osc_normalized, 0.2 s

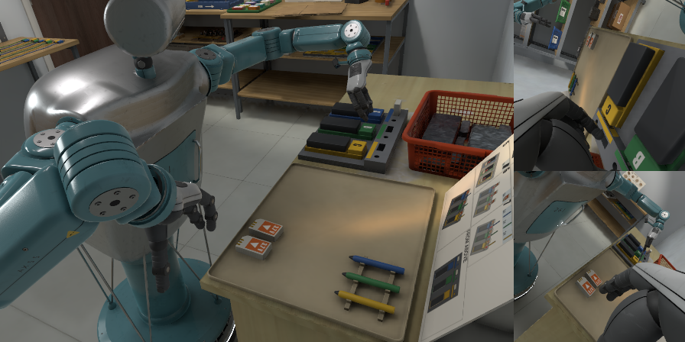R 449 -311 951, -1 -1 -100, -11 99 -1, 96, tips 15 -12 123, 21 106 124, 4 106 125. L 546 416 841, 43 -4 -90, 2 100 -3, 28, tips 15 -17 124, 15 -77 125, 6 -43 74. Base. Camera 734 -608 1317, -40 74 -54, 90 42 -9

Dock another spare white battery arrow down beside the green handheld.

[0.000, 0.000, 0.000, 0.000, 0.000, 0.000, -1.00, 0.000, 0.000, 0.000, 0.000, 0.000, 0.000, 0.000, 0.000, 0.000, -0.057, -0.294, -0.010, 0.009, 0.192, -0.010, 0.41, 0.000, 0.000, 0.000, 0.000, 0.000, 0.000, 0.000, 0.000, 0.000, 0.000, 0.000, 0.000]
